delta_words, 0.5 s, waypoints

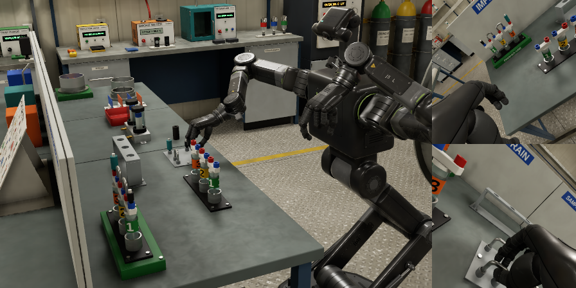R -100 652 1675, -38 91 -15, -85 -41 -34, 6, tips 15 32 125, 23 54 126, 6 52 126, -10 40 66, -22 39 60. L 267 449 1234, 0 100 0, 93 0 37, 56, tips 15 -11 125, 24 -82 125, 7 -82 125, -10 -40 66, -21 -39 60. Base. Camera 706, -1 36 93, 100 3 0

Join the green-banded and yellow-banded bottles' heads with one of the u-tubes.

R up 12 close 6t500507498i499496499m500500498r500501495l501500496 L right 0 tipaway 0 open 1t500500500i500499500m500500500r500500499l500500500 B500500500
